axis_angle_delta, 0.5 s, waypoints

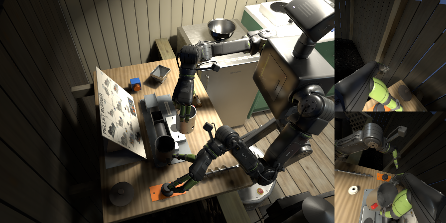R 496 100 270, -2 -1 -100, 35 94 -2, 74, tips 15 4 125, 24 93 125, 6 93 125, -10 43 56, -22 42 51. L 586 333 231, 83 -22 -52, -25 -97 0, 96, tips 15 12 123, 21 -106 124, 4 -106 125, -13 -107 122, -28 -104 102. Base. Camera 651 668 970, -8 -63 -77, -99 14 0

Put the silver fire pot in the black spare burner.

right position: 8.5 3.5 -3.6; rotation: 0.00 -0.03 -1.00 28.8; gripper: 5.9; thumb: 0.3 4.2 -0.8; index: -0.2 -2.2 -0.1; middle: 0.0 -2.2 -0.3; ring: 0.0 -0.1 0.0; little: 0.0 0.0 0.0
left position: 0.0 0.0 0.0; rotation: 0.79 -0.04 -0.61 0.1; index: 0.0 0.0 0.0; middle: 0.0 0.0 0.0
base: 0.0 0.0 0.0
